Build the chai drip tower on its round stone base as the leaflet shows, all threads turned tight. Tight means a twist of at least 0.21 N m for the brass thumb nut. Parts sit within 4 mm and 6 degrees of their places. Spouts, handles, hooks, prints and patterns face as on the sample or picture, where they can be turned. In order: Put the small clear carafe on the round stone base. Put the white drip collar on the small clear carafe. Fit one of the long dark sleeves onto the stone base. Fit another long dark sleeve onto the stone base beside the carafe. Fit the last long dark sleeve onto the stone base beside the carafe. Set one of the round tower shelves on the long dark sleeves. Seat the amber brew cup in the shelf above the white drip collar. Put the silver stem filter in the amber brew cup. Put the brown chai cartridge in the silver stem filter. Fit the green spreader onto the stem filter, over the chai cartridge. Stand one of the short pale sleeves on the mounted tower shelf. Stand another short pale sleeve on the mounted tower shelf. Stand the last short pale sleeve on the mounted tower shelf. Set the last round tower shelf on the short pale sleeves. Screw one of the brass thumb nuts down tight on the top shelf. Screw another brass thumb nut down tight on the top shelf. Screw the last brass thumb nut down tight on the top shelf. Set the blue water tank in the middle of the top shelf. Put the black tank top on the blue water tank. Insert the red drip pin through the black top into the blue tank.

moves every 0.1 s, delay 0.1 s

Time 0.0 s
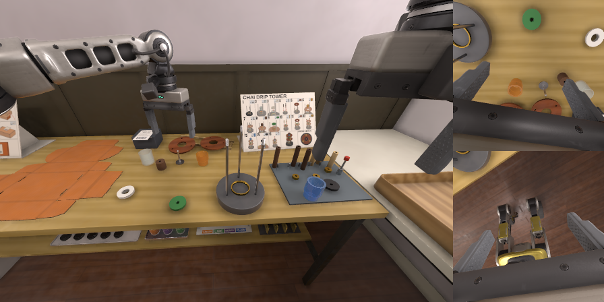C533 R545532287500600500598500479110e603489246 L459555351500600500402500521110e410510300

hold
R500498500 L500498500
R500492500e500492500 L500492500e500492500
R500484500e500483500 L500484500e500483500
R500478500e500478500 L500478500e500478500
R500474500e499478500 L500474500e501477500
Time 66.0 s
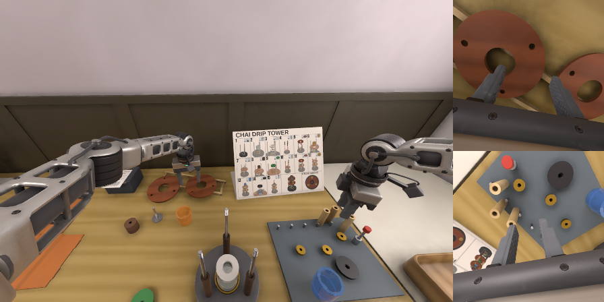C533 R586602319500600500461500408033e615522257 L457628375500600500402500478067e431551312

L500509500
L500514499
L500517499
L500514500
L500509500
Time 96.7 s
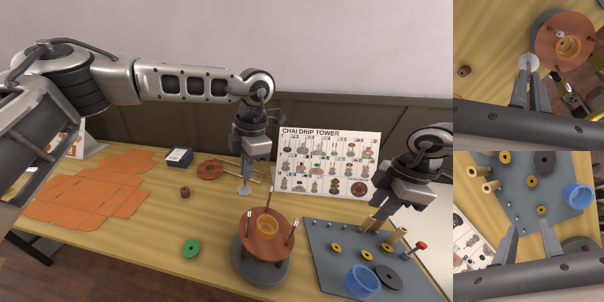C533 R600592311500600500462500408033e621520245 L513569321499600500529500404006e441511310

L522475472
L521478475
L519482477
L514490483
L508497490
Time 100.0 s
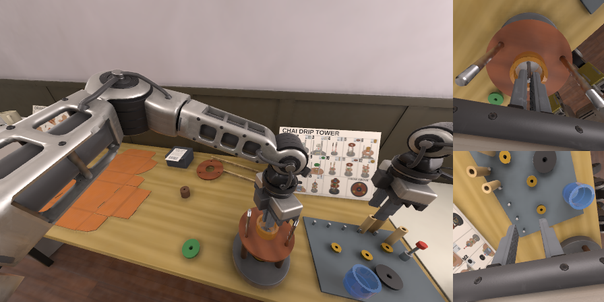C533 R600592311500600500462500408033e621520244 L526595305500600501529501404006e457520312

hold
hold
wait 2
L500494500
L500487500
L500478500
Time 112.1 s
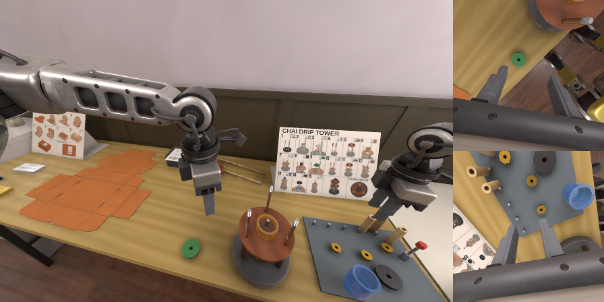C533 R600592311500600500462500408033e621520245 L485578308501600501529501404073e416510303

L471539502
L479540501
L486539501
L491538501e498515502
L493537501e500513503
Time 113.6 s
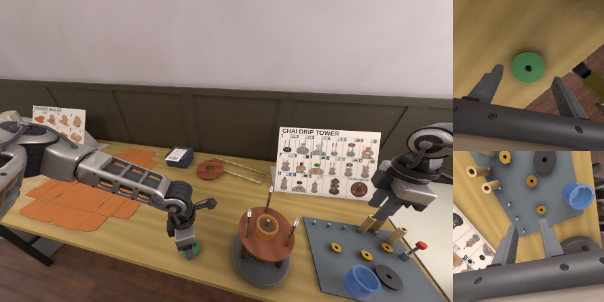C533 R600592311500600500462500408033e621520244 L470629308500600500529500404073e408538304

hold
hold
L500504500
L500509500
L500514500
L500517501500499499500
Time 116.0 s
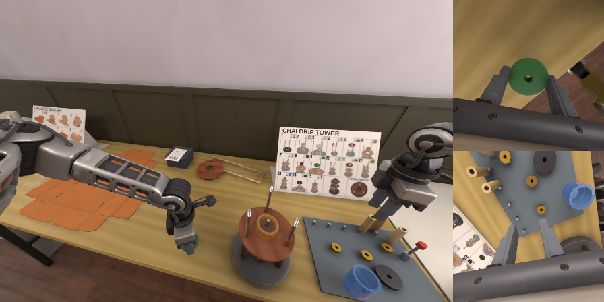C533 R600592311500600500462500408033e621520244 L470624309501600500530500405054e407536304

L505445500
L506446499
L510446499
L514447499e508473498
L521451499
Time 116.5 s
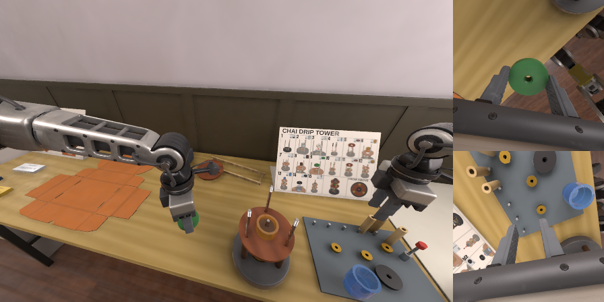C533 R600592311500600500462500408033e621520245 L474594308501600500530500405054e404523300

L528455499
L536460498
L542466497500501500500
L548474497e546480510
L551481497e550483508
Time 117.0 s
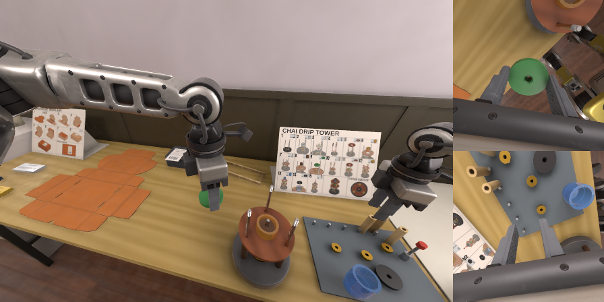C533 R600592311500600500462500408033e621520244 L493571307500600500529500404054e419509304

L553488497
L553495497
L548501497
L540506498
L526509499
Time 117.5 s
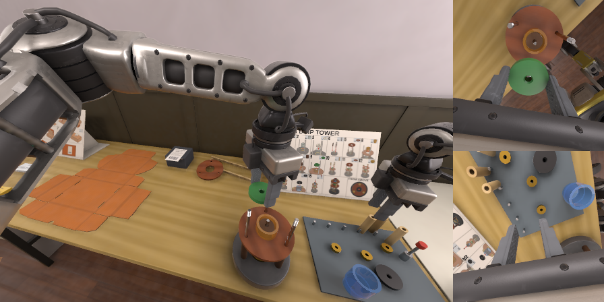C533 R600592311500600500462500408033e621520244 L521567305500600500529500404054e447505307

L513509500
L505505500
hold
hold
hold
L499505501
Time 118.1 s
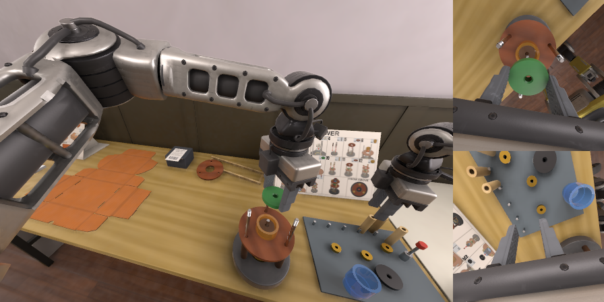C533 R600592311500600500462500408033e621520244 L526570305501600500529500404054e454506307

L499511501
L499521501
L499528501
L500531500
L500530500
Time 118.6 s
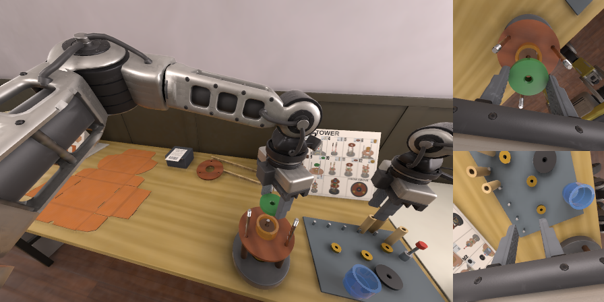C533 R600592311500600500462500408033e621520244 L526579305500600500529500404054e455510309

L500522500e503507502
L500514500
L500510500
L500509500
L500508500
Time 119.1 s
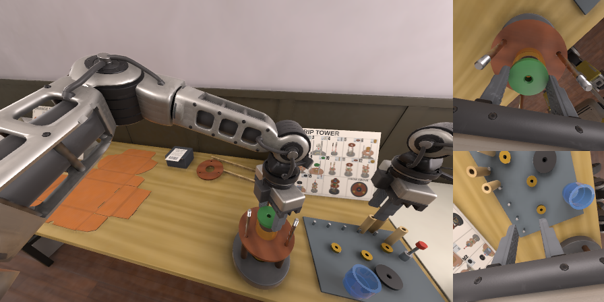C533 R600592311500600500462500408033e621520244 L526590306501600500529500404054e457515310

L500508500
L500508500
L500507500
L500507500
L500506500
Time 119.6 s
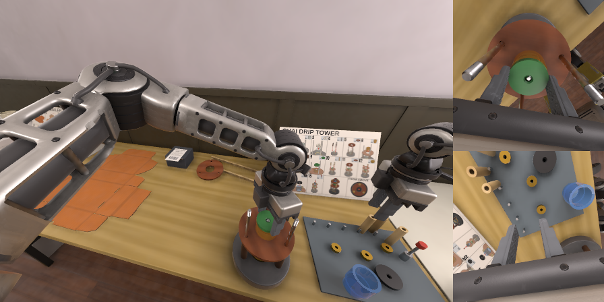C533 R600592311500600500462500408033e621520244 L526594306501600500529500404054e457517311

L500503500
hold
hold
hold
L499501500500500500510
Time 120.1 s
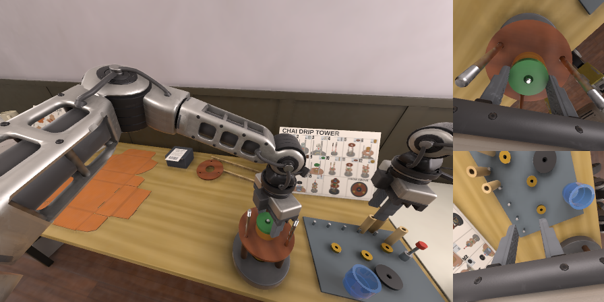C533 R600592311500600500462500408033e621520244 L526596306501600500529500404055e457518311

L500500500500500500509
hold
hold
hold
hold
L500495500
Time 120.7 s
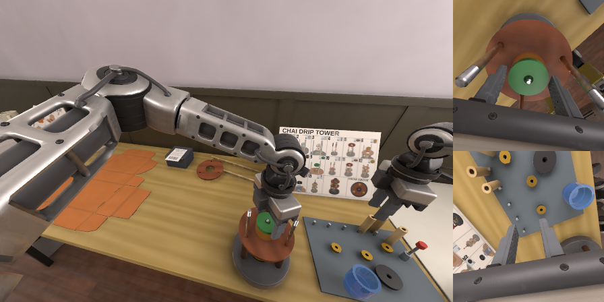C533 R600592311500600500462500408033e621520244 L526596305501600500529500404064e457518311

L500488500
L500477500
L500467500
L499462501
L496462502500499500500
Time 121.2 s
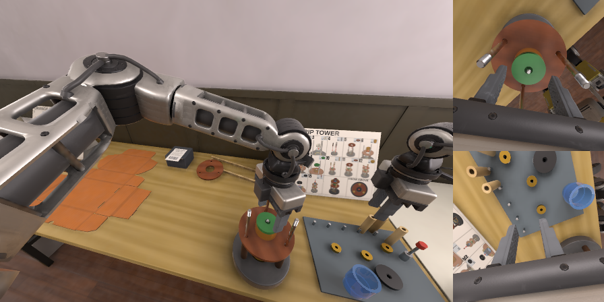C533 R600592311500600500462500408033e621520244 L526586305501600500529500404064e456514310

L488470508501496499500
L478481515501493499500
L467492521501490499500
L459501526501488499500e459498498
L457507528502487498500
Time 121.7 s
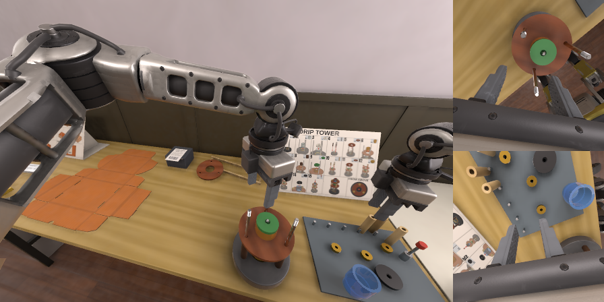C533 R600592311500600500462500408033e621520244 L517573312502600502539501408064e444508308

L457511528502487498500
R502497501 L457514527502487499500
R506495502 L458515527502487499503
R515500506 L458515527502487499500
R524508510 L458516527502487500500
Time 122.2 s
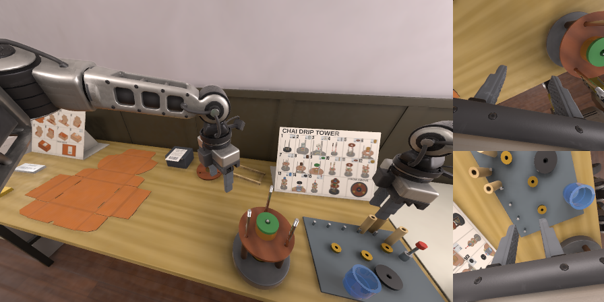C533 R602591312500600500462500408033e621521245 L490580328505600507562502422067e418513305

R532517513 L459518527502488500500e473509490
R537523515 L459519527503488499500
R539526515 L460521526503488499500
R537526515 L462525524502488500500
R532525514 L470527520502491500500
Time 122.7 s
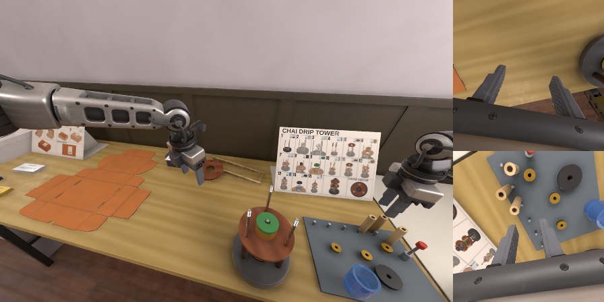C533 R619600319500600500461500408033e620526250 L470589342504599512578504437067e406518300

R526523511 L478527514501494500500
R516518506 L488521508501496500500
R507512503 L496514503
R503505502 L499506500
R501501501500501500500 L500502500
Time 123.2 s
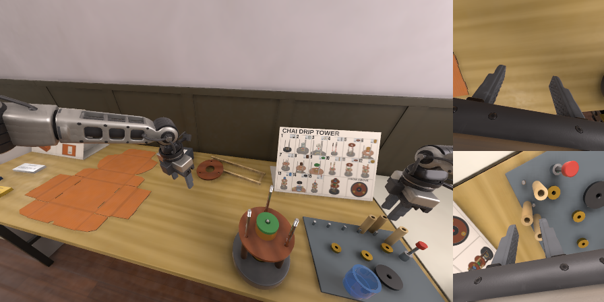C533 R630611324500600500462500408033e617534256 L459602348503599514584505446067e403525300

hold
hold
hold
hold
R500504500
R500510500
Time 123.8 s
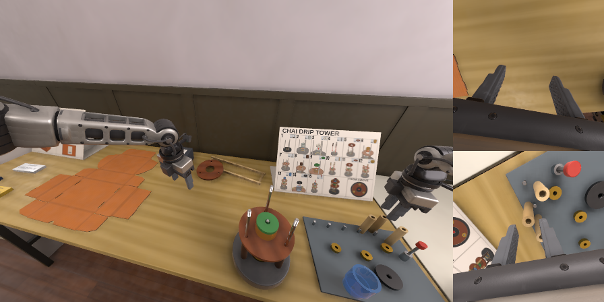C533 R630612324500600500461500408033e617534257 L459602348503599514584505446067e403525300

R500517500
R500521499
R500522500
R500520500
R500515500
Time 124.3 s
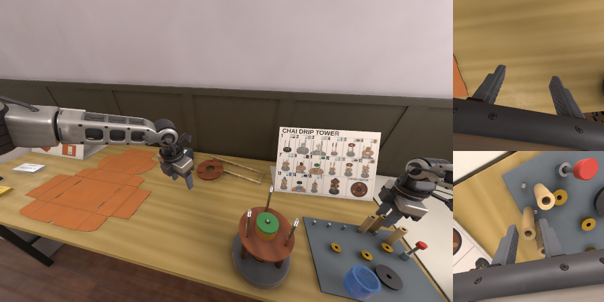C533 R630623324500600500461500408033e615540259 L459602348503599514584505446067e403525300

R500510500
R500504500501500500500
R500501500
hold
R500500500500500500479
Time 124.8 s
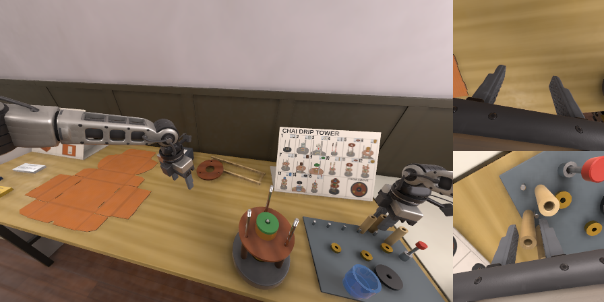C533 R631625324500600501461501408033e615541259 L459602348503599514584505446067e403525300

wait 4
R500500500500500500492
hold
hold
R500495500
R500487500
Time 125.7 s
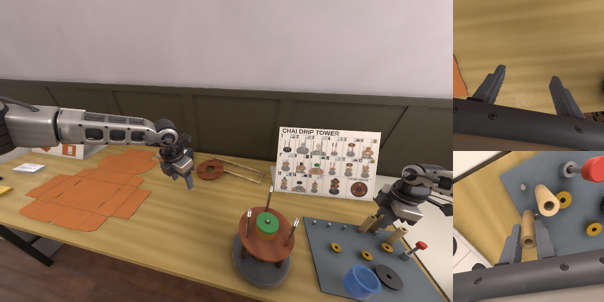C533 R630625324500600501461500408019e615541259 L459602348503599514584505446067e403525300

R500477500e503484497 Le500500500
R500468500
R500462500
R500462500
R498468500
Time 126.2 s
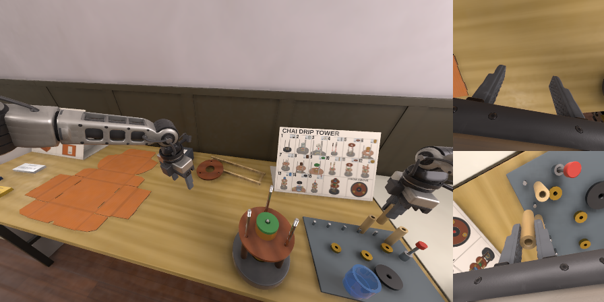C533 R631610324500600501461501408019e617533256 L459602348503599514584505446067e403525300

R495476499
R486479495
R475478492
R465476490
R459475487
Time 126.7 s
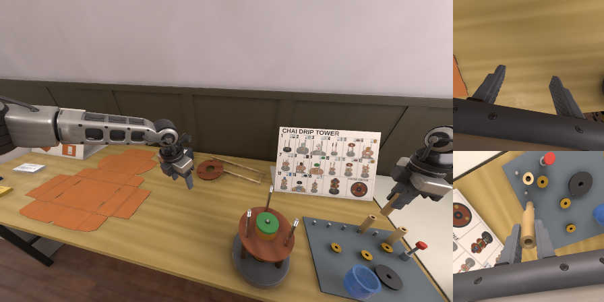C533 R622596321500600501461501408019e619526251 L459602348503599514584505446067e403525300

R455475486e501482490
R454475486e499483493
R454476487
R454477487
R454477486
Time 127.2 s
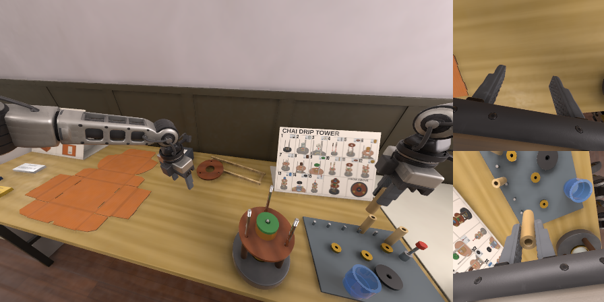C533 R598582314500600501461501408019e620517246 L459602348503599514584505446067e403525300

R454477486
R453477486
R454477486e488481508
R455478487e486480509
R456478487e485481510
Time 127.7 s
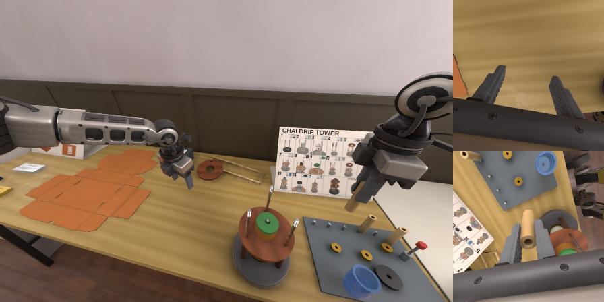C533 R572569306501600501461501408019e616509248 L459602348503599514584505446067e403525300

R458480488e484482510
R460481488
R462483488
R463484489
R466486491
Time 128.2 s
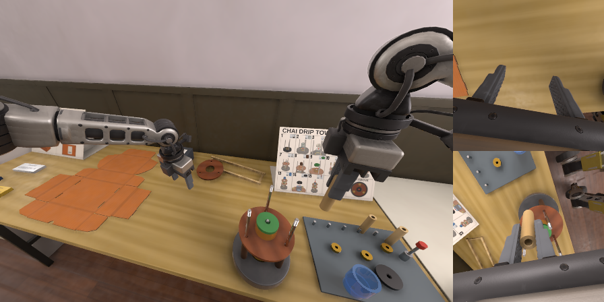C533 R549559299500600500461501408019e607499253 L459602348503599514584505446067e403525300

R470489491
R478495493
R486500496
hold
R499500500
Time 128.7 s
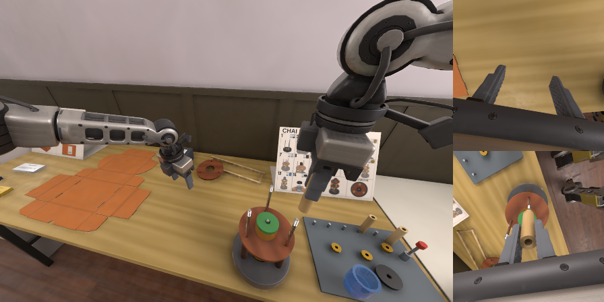C533 R537555295500600500461500408019e599494258 L459602348503599514584505446067e403525300

R500500500
hold
R500501500
R500506500e499498500
R499511500
R499515501
R499518501
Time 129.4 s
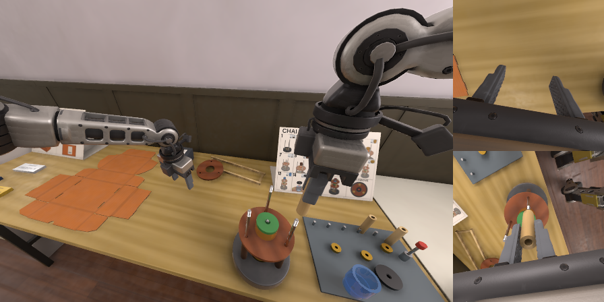C533 R537558295500600500461500408019e598494258 L459602348503599514584505446067e403525300

R499516500
R500513499
R500514500
R500519500
R500528500
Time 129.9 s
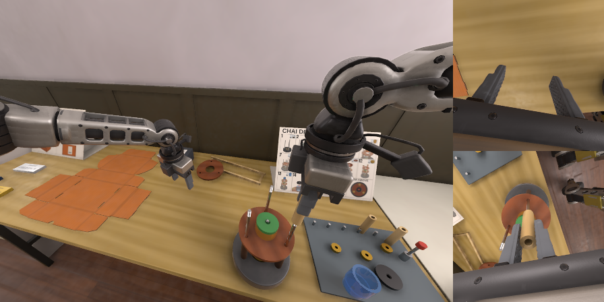C533 R536566295500600500461500408019e598497261 L459602348503599514584505446067e403525300

R500536500
R500538500e497512512
R500536500e496511511
R500528500e497510509
R500520500e498508507
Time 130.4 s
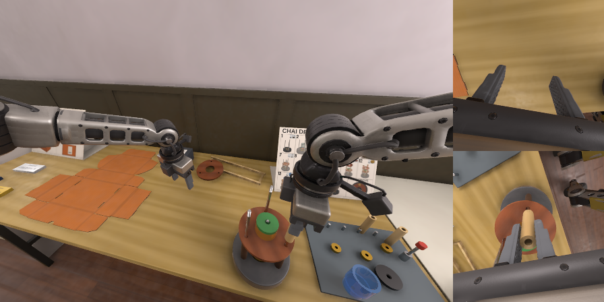C533 R536585295500600500461500408019e597503267 L459602348503599514584505446067e403525300

R500512500
R500507500
R500503500
R500501500
hold
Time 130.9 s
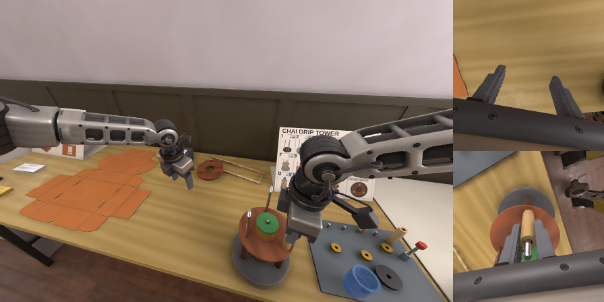C533 R536592295500600500461500408019e596506269 L459602348503599514584505446067e403525300

hold
R500501500500499500510
R500501500500499500508
R500500500500500500500
hold
hold
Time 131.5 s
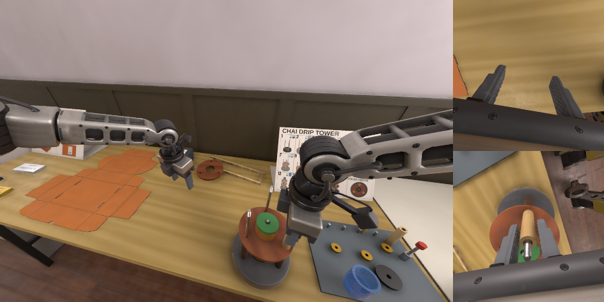C533 R536592295500600500461500408027e596506269 L459602348503599514584505446067e403525300

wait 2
R500495500
R500489500
R500479500500501500500
R501470501
R502466504500499501500
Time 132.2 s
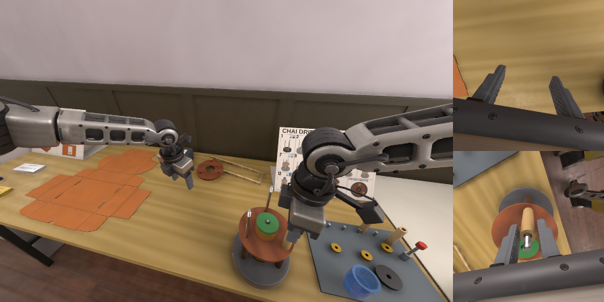C533 R536587295500600500461500408027e597504268 L459602348503599514584505446067e403525300

R504468509500496501500
R509478518501493503500
R513491525501490504504e509507496
R516504531501487505500e509515501
R517513535501485506500e509522505
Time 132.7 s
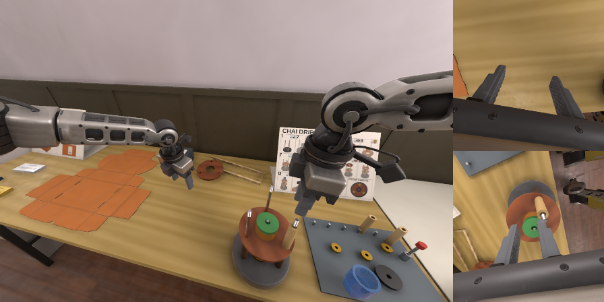C533 R541573305495600501473500404031e602505263 L459602348503599514584505446067e403525300

R518522536501484507500e509526507
R517527533502485507500e505526509
R512530524501489505500
R508530515501494502503
R503523507501497501500
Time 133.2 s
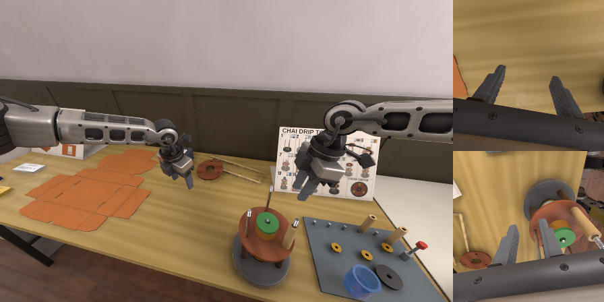C533 R549585320483599500496499400031e604516267 L459602348503599514584505446067e402525300

R501514502
R500507500
hold
hold
hold
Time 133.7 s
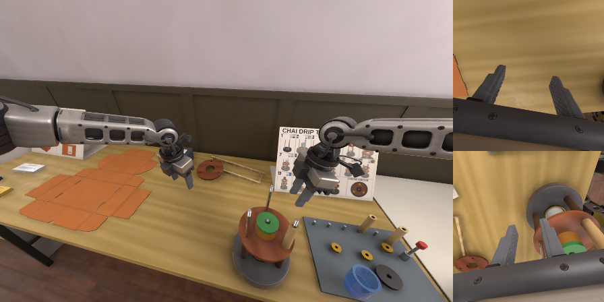C533 R550592322482598500499500400034e605520269 L459602348503599514584505446067e403525300

B503500495
B510500482
B520499464
L502501501 B529499450
R502501501 B534498442
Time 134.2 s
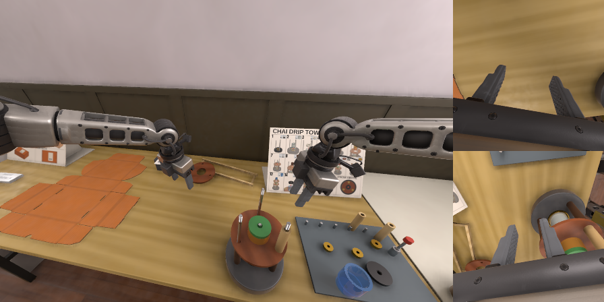C533 R550592322483598500499500400034e603520269 L460602348503599514584505446067e401525296

L501500501 B534498441
B529499447
B522499460
B512499478
hold
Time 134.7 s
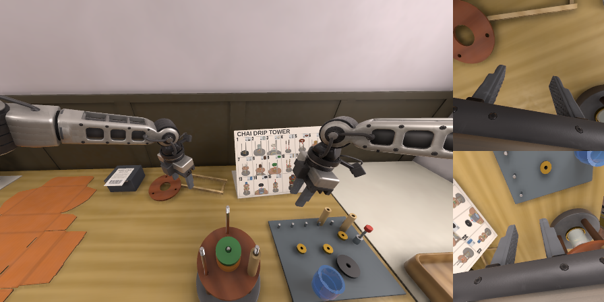C533 R550592322482598500499500400034e604520268 L460602348503599514584505446067e402525298

R498499499 L498499498
hold
hold
hold
hold
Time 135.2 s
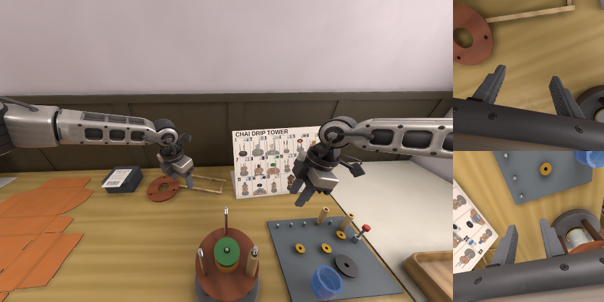C533 R550592322482598500499500400034e604520268 L459602348503599514584505446067e402525299

hold
R503497501
R508495502500499501500
R518500504500496503500
R528508507500494504500
R537516509500493505500
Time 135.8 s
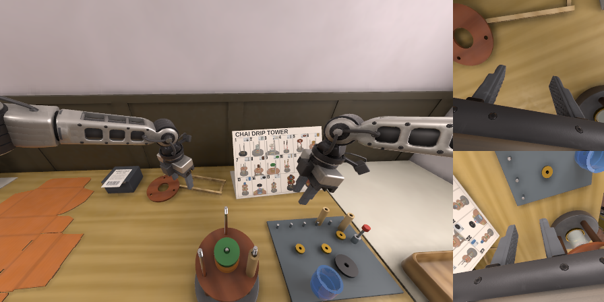C533 R554591323481598500502500400034e607521267 L459602348503599514584505446067e403525300

R542522510499493506500
R543525510499492506500
R541525510499492506500
R536524508499493505500
R529522507500494504500
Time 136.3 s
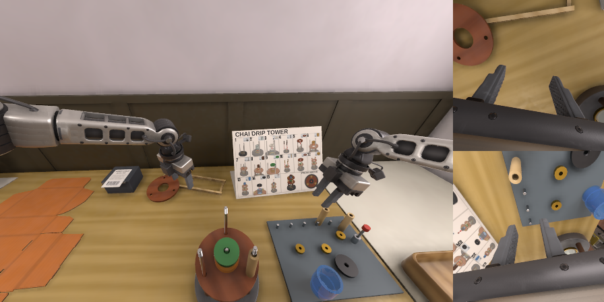C533 R576602328470595495516499401034e611532264 L459602348503599514584505446067e402525300

R518517504500496502500
R509512502
R504506501
R501502501
hold
